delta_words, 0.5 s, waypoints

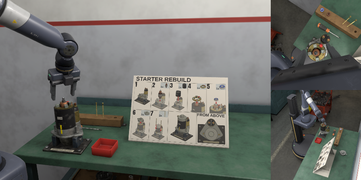R -299 268 908, -24 91 33, 78 -2 63, 71. Camera 495, -1 27 96, 100 2 0

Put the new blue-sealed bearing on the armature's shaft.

R left 33 down 1 away 99 ccw 36 tipright 11 close 24
